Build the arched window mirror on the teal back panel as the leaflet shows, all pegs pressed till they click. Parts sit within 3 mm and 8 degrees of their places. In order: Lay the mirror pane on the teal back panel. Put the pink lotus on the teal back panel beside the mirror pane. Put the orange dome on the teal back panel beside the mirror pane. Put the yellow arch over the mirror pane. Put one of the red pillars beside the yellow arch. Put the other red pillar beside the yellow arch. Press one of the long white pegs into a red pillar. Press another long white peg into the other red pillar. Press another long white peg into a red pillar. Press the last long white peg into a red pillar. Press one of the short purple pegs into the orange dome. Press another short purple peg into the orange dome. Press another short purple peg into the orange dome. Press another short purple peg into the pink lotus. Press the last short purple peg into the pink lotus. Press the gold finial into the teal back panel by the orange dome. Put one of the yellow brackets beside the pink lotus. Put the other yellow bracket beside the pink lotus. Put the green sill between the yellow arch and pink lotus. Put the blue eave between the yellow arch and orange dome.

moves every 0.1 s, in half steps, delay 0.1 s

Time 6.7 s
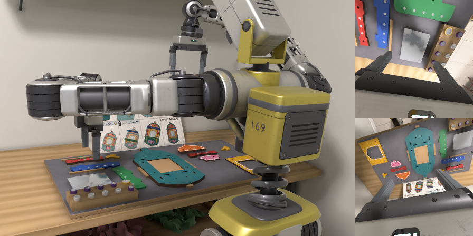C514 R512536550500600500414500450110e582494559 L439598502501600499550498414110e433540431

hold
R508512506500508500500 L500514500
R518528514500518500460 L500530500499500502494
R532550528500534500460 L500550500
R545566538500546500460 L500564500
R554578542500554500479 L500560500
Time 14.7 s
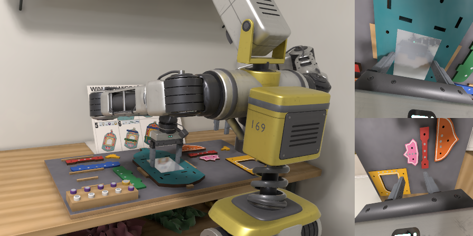C514 R552596583500600500439500579049e619517571 L498621545500600499413500450095e451556491

hold
hold
L498494499
L494478498
R494508498 L477464499500490500500
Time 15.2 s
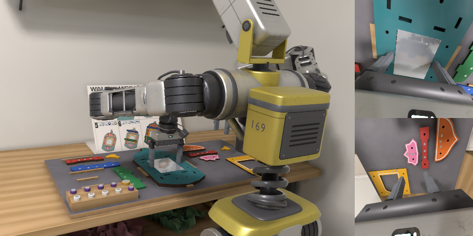C514 R552596583500600500439500579049e619517571 L498621545500600499413499450102e451555491

R482522491 L451460499500474500500
R465544481 L425466497500462500460
R448568470 L407474494500454500460e464480455
R445574466 L399478493500450500460e465478453
R451564471500498500500 L398478495500450500463
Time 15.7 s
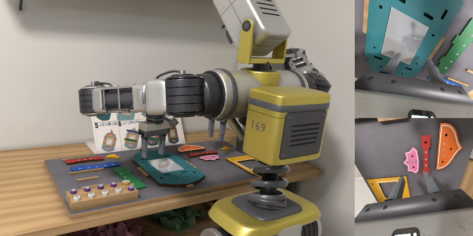C514 R545605579500600500439500579049e610520573 L483612544500600499429499430062e445551483

R466544482 L399480493500450500500
R480524490 L399480493499450502500
R492512494 L399480493499448502500
R496504498 L399480493500448500500
L398480495502450501500
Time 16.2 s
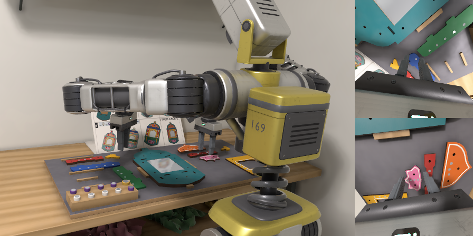C514 R537616574500600500439500579049e600526574 L453606542500600499474499404025e438547471

L398480495502450501500e492484484
L399480493500450500500e494480493
L399480493499450502500
L401480494499450502500
L405480495502452501500
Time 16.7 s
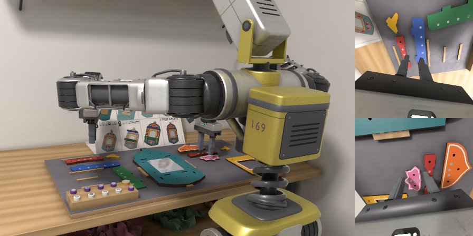C514 R537616574500600500439500579049e600526574 L428601540500600500516499401025e436543469

L418482494502458501500
L437488496499468502500
L458492498499480502500
L476496501499488502500
L489498500
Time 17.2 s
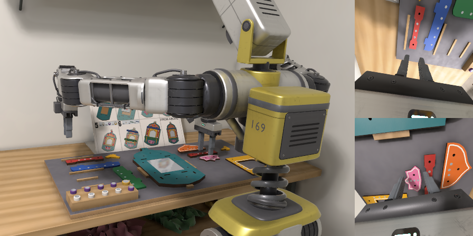C514 R537616574500600500439500579049e600526574 L408597538500600500549500413025e438542473

L496498500
hold
L500500500
hold
hold
R501512498
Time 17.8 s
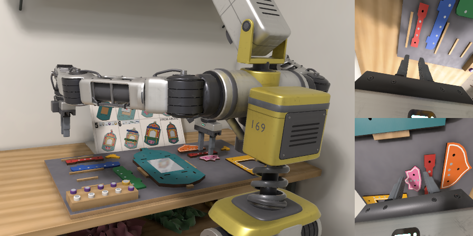C514 R537616574500600500439500579049e600526574 L407596539500600500550500413025e438541474

R501522498
R501530498
R501530498
R501524498
R501514498
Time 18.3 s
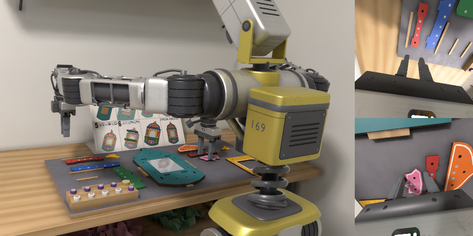C514 R537623574500600500439500579049e598530575 L407596539500600500550500413025e438541474

R500506500
R500502500500502500460
R500500500500502500460
R500500500500500500460
hold
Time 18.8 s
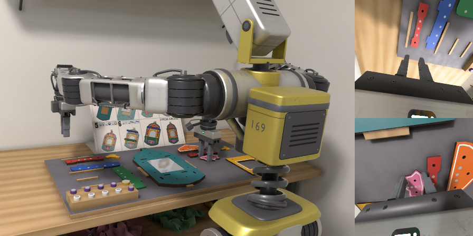C514 R537624574500600500439500579041e598530575 L407596539500600500550500413025e438541474

R500496500
R500482500
R498464495
R489454478e495468496
R477454456
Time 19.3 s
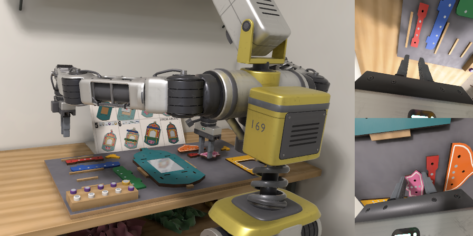C514 R536617572500600500439500579041e598526574 L407596539500600500550500413025e438541474

R461470428
R447488403
R441500387
R439502384
R439502384e403500469
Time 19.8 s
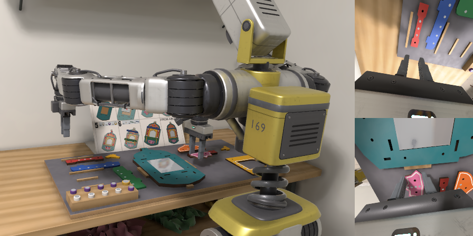C514 R523614546500600500439500579041e581523571 L407597539500600500550500413025e438541474

R439500386
R440500389
R446504395
R460518423
R474528453
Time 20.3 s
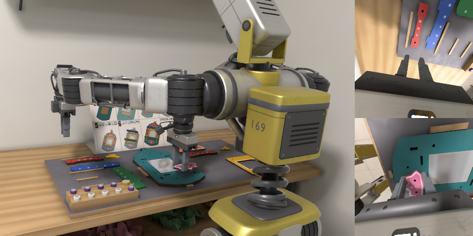C514 R509614520500600500439500579041e561525561 L407597539500600500550500413025e438541474

R488528478
R496518494
R502508501
R502502501
hold
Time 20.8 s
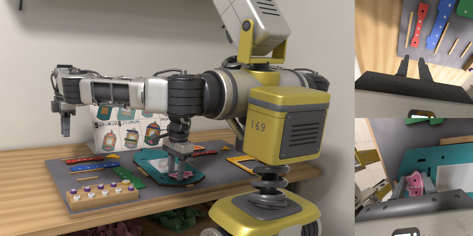C514 R507620516500600500439500579041e555529557 L407596539500600500550500413025e438541474

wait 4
R500504500500502500500
R501508498
R499508497501502498500
R498504499
R500502500
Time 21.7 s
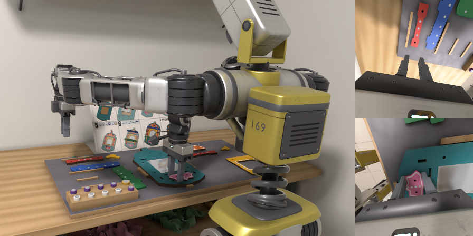C514 R507621515501600500440500580041e554530557 L407596539500600500550500413025e438541474

hold
hold
R500502500500500500510
R500502500500500500507
hold
hold
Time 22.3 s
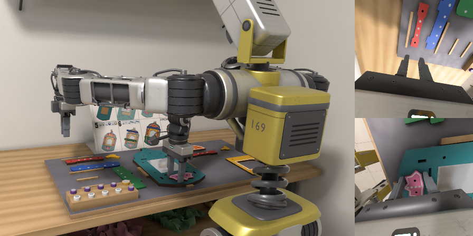C514 R507621515500600500440500580048e554530557 L407597539500600500550500413025e438541474

R502490501
R500474504
R503464523498502504500
R509466551498502506500
R513476583494504508540
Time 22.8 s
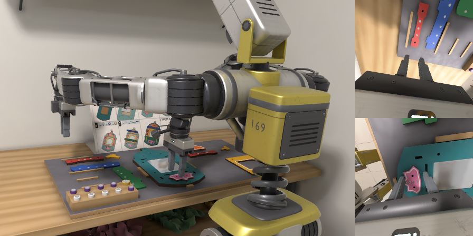C514 R508615521498600499441499581048e559526561 L407596538500600500550500413025e438541474

R517490606492504510500
R520500621491504511500e591504546
R520502625493504512500
R519502627493506512500
R520502625493506512500
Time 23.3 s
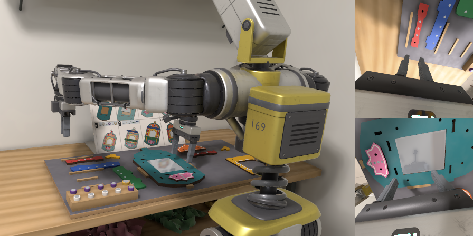C514 R512613549489599493444500583088e578527570 L407596539500600500550500413025e438541474

R519500627492504514500
R520500625492504514500
R518500624493504512500
R517500622493504512500
R517500606494504510500
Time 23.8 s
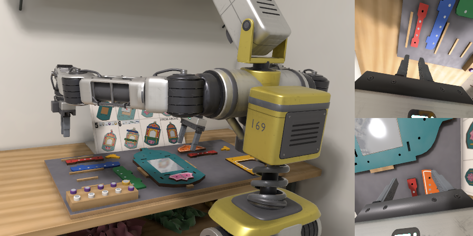C514 R517614582477596486448500585088e595535575 L407596539500600500550500413025e438541474

R514502581496502509500
R508500553
R505500530499500502500
R500498515499502502500
hold
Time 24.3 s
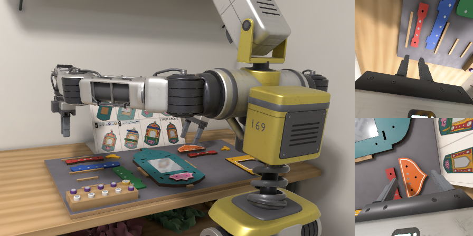C514 R520614599471594483450500586088e596541575 L407596539500600500550500413025e438541474

hold
hold
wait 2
R500512500
R501524498
R502532496
